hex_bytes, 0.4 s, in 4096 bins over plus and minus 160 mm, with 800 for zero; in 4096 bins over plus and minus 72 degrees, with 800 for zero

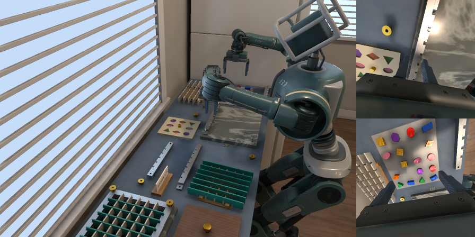R 315 643 1601, 0 100 1, 94 0 -34, 110. L 152 726 1300, 0 100 0, 95 0 -32, 32. Base. Camera 799, -1 51 86, 100 1 0

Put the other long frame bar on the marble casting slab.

8008008008008008000003BE5E67C4800800800B64800800800
